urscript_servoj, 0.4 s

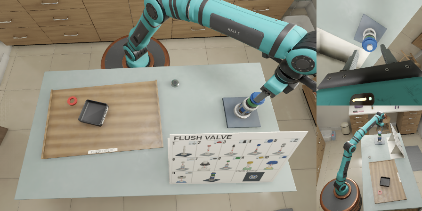R joints -7 24 54 0 102 1, 868 96 1097, 0 0 -100, -10 99 0, 64. Base. Camera 868 -363 1688, -31 20 -93, 61 80 -3
servoj([-0.1186, 0.4175, 0.9385, -0.0024, 1.7799, 0.0174])
rq_move(107)
set_base([0.000, 0.000, 0.0000])

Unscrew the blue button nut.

servoj([-0.1198, 0.3995, 1.0282, -0.0024, 1.7086, 0.0187])
